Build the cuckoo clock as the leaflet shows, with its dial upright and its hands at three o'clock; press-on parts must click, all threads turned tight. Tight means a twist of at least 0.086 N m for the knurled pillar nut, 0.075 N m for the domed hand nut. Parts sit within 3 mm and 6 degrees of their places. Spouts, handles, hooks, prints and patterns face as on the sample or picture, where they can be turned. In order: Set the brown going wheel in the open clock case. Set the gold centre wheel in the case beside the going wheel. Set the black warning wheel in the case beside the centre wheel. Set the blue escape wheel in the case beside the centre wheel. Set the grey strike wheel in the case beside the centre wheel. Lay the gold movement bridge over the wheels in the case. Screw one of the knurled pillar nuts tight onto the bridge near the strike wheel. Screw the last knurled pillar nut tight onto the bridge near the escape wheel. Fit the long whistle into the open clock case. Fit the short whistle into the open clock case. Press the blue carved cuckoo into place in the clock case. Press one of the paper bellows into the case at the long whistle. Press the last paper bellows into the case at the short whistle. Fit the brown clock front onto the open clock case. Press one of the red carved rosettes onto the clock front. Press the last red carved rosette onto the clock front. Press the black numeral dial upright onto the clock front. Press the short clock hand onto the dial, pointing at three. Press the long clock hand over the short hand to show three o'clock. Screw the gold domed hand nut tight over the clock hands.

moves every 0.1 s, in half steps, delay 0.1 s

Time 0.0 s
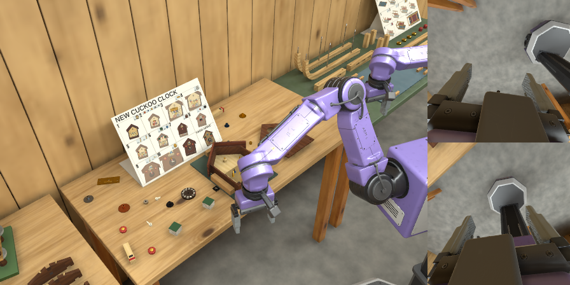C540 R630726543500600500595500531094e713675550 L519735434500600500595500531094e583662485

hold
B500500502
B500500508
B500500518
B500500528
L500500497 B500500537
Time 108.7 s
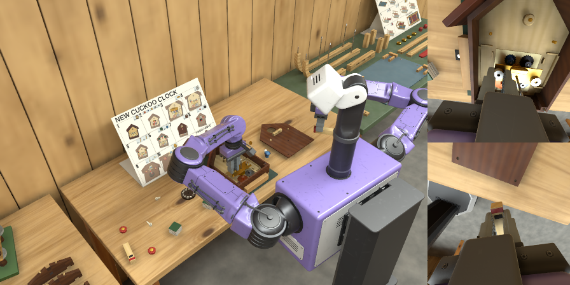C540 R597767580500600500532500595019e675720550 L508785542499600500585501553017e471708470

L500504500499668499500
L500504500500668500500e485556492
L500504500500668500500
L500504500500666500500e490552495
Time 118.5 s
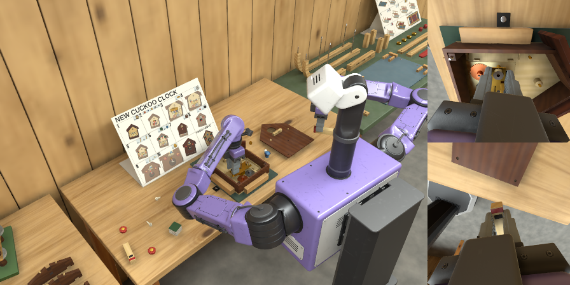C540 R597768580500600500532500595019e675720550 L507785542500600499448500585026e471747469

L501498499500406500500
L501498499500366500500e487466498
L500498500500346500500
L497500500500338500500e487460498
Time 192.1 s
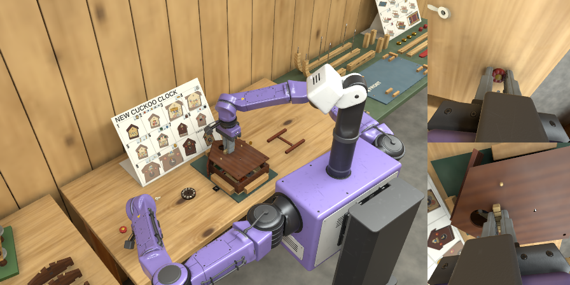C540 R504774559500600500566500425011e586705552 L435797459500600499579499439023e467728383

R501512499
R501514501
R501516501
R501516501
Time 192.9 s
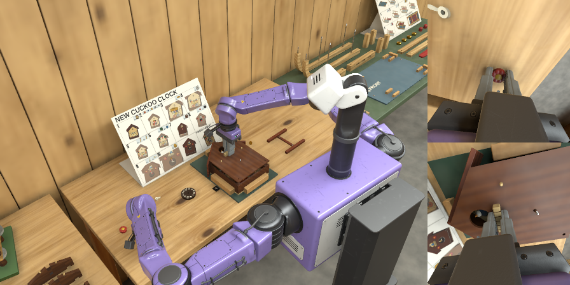C540 R504777559501600501566500425011e586707552 L435797458500600500580499439023e467728383

R500524500
R500500503500500500500
R498488504500500500500
hold
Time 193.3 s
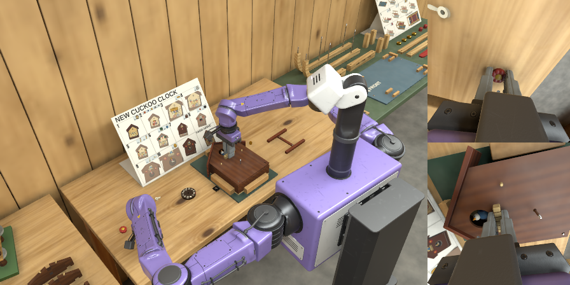C540 R504780559501600500566499425011e586708552 L435797459501600499579499439023e467728383

hold
hold
hold
R501502499497500500500
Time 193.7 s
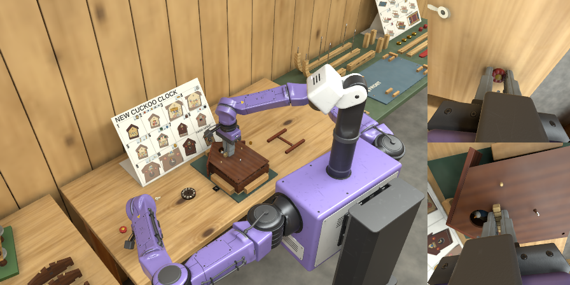C540 R504778559500600500566500425011e586707552 L435797458500600500579499439023e467728383

R503502497
hold
hold
R500500500
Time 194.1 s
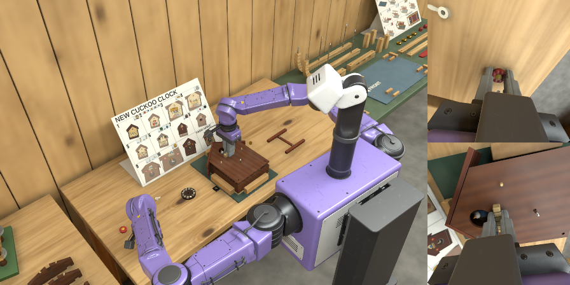C540 R504778559500600499566499425011e586707552 L435797458501600499579499439023e467728383

R499500499
hold
R500500497
R503500497
hold
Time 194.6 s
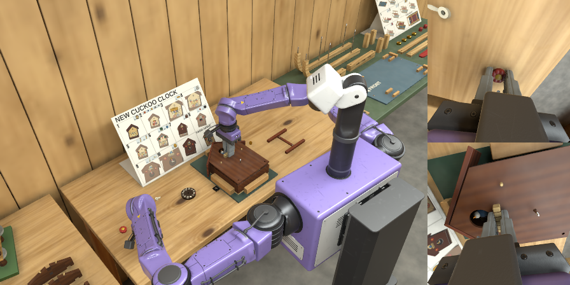C540 R504778559500600499566499425011e586708552 L435797459501600499579499439023e467728383

R504500499
R506500500
R504500502500500500500
R503500503
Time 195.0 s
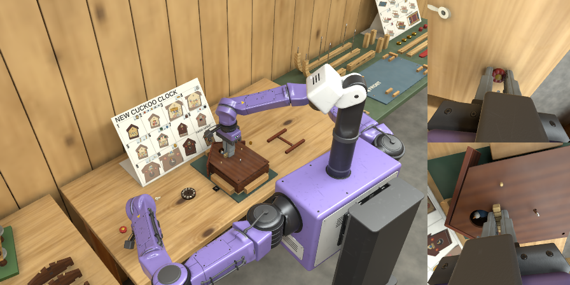C540 R504779559500600499566499425011e586707552 L435797459501600499579499439023e467728383

hold
R499498501
R496498498
R497498497
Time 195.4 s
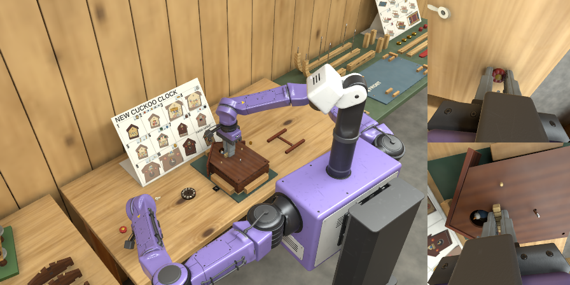C540 R504779559500600499566499425011e587708553 L435797459500600499579499439023e467728383

R500500494
hold
R506500497
hold
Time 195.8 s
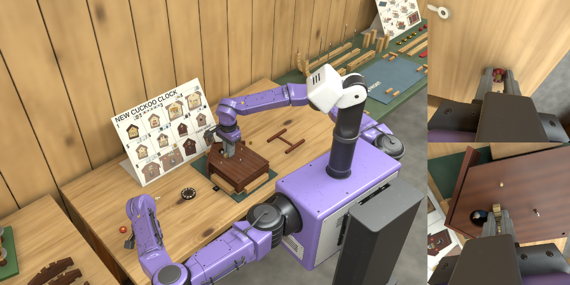C540 R504779558500600500566500425011e586707552 L435797459501600499579499439023e467728383

R506500500
R504500502
hold
R500500500
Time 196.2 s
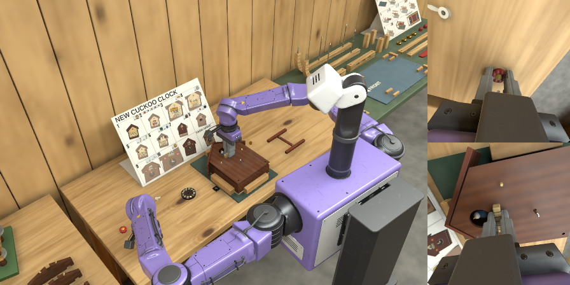C540 R504779559500600500566500425011e587707553 L435797459501600499579499439023e467728383

hold
hold
hold
R500498500
hold
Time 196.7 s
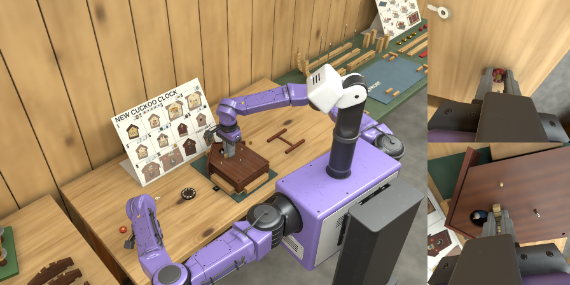C540 R504779559500600499566499425011e586708552 L435797459500600499579499439023e467728383

hold
R500500500
R500506500
R500510500
R501514499
R501514499
R501512499
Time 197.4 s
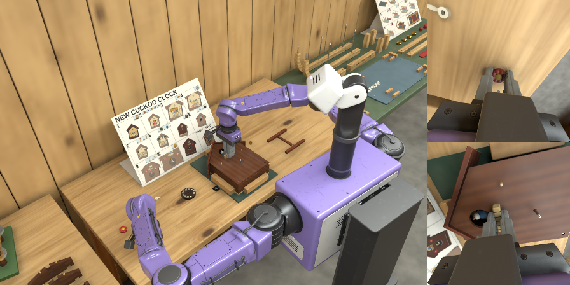C540 R504780559500600499566500425011e586708553 L435797459501600499579499439023e467728383

hold
hold
hold
R500500500500500500500
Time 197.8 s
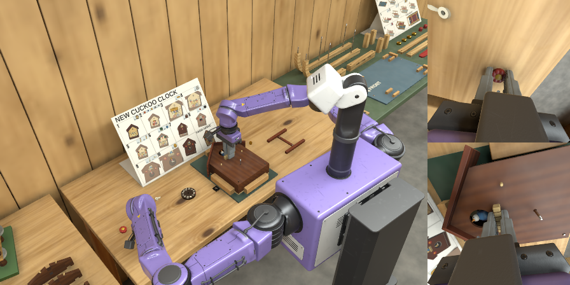C540 R504781559499600499566500425011e586709553 L435797459500600499579499439023e467728383

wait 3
R500498500500500500510 L501480501
R500496500501500499508 L505460506
R501480501 L518444525500498500500
R504464502 L534442548500496500500
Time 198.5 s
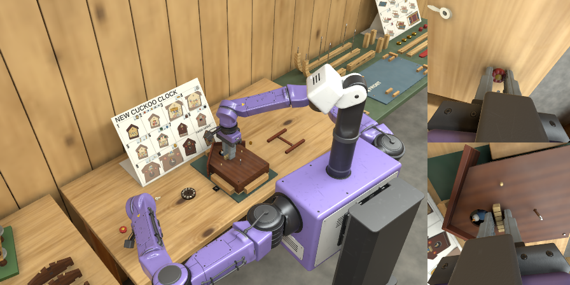C540 R504781559499600499566500425021e587709553 L435795459501600500580499439023e467728383

R514452515 L554448578500494500500
R529452531500498500508 L569456600500494500500
R550462557500494500500 L580464615500494500500
R571474579500490500500 L585470623500492500500
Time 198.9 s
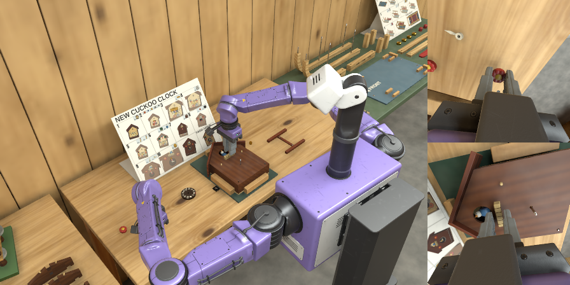C540 R506775560500600500566500425024e588706553 L441787468500600500581499441023e464727388

R587484599500488500500 L588474626500492500500
R597492607499488499500 L589476628500492500500
R601496611499488499500 L588476626500492500500e465488620
R602498613500488497500 L588476626501492499500
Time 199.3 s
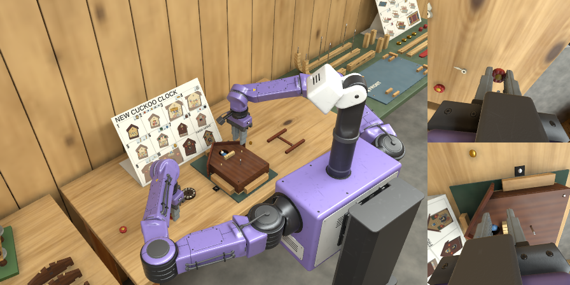C540 R517772573499600500570500429029e599703558 L454783486500600499583499445023e457725403

R602498613501488499500 L588476626503492500500
R601500614501488499500 L590476626503492500500
R601498614500486500500 L589474625501492501500e502478637
R601500614500486500500 L588474626501490501500e512482639
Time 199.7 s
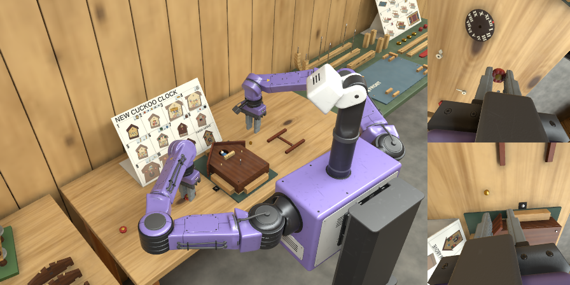C540 R532772590500600500575500433029e610703562 L467779505500600499585499448023e453723423

R598498608500488500500 L588474626500490500500
R591498601500490500500 L588476626501490499500
R574498582 L588478626501492499500
R557500561 L586482622503492500500e555484632
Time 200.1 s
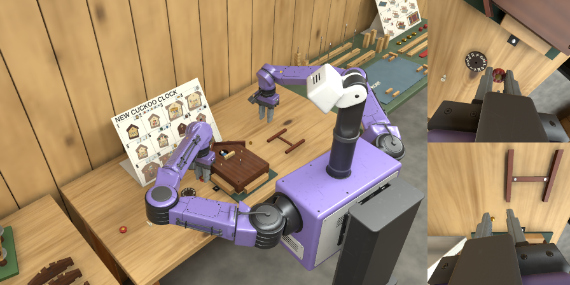C540 R547771606500600499579500438029e619704564 L480776524500600499588500453023e456719444

R535500538 L577490612e557492617
L566502594e552504594
L546518567
L527528541
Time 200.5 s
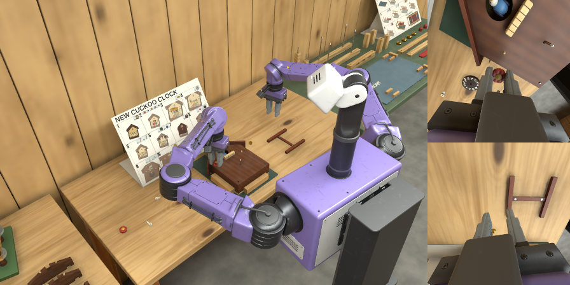C540 R554771614500600499580500440029e621705565 L493774542500600499590500456023e464717463

L509526519
hold
hold
L500502500
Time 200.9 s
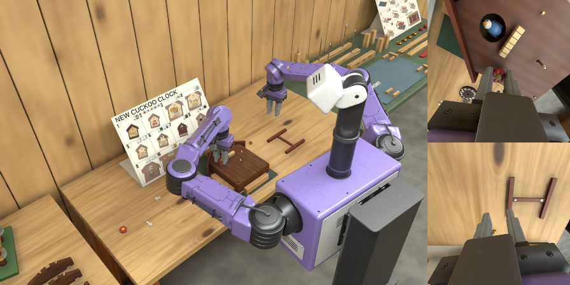C540 R554771614500600499580500440029e621706565 L496777547500600500590500456023e467719468

hold
hold
L501506499
L502514496
L502520496
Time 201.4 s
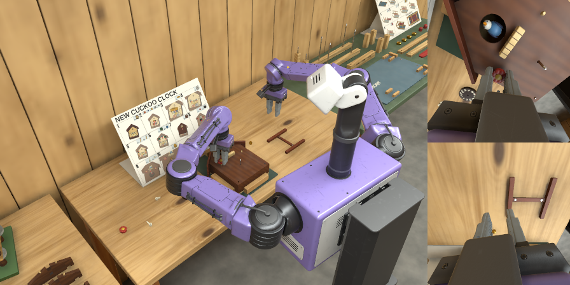C540 R554771614500600499580500440029e621706565 L496778547500600500590500456023e467719468

L500524497
L501526499
L500526500
L501520499
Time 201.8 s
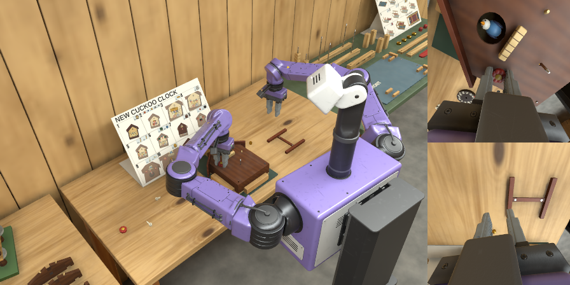C540 R554771614500600499580500440029e621706565 L496781547500600500590500456023e467720468

L501516499
hold
hold
L501508499e499508499
L501500499e499506499
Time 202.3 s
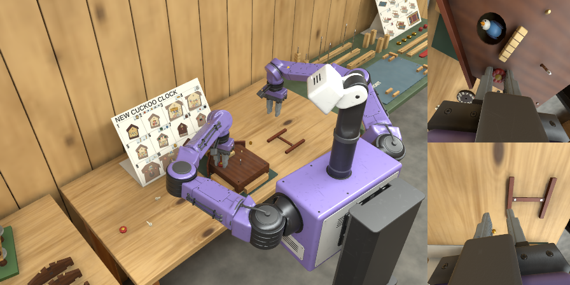C540 R554771614500600499580500440029e621706565 L496782547500600501590501456023e467721468

L501498499
L501498499499500499510
L501498499500500500508
hold
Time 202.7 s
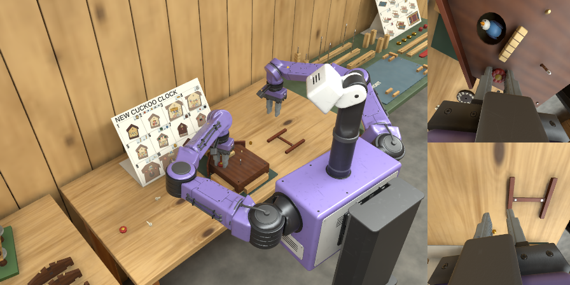C540 R554771615500600499580500440029e621705565 L496782547500600500590500456033e467721468

hold
L500496500
L500480500
L497460497
